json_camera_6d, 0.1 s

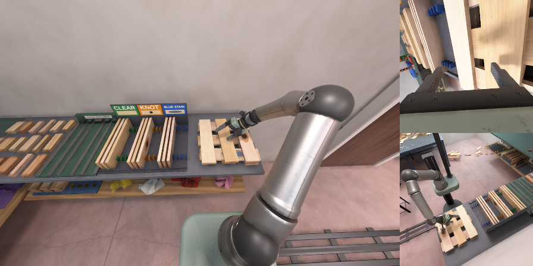R 139 9 809, -72 46 53, 70 49 52, 96. Base. Camera 739, 0 -67 -74
{"arm": {"position": [0.139, 0.009, 0.809], "rotation": [0.020, -0.745, 0.667, 0.698, 0.488, 0.524], "gripper": 0.096}, "base": [0.000, 0.000, 0.000]}

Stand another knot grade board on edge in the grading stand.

{"arm": {"position": [0.188, 0.005, 0.805], "rotation": [0.007, -0.744, 0.668, 0.606, 0.535, 0.589], "gripper": 0.096}, "base": [0.000, 0.000, 0.000]}
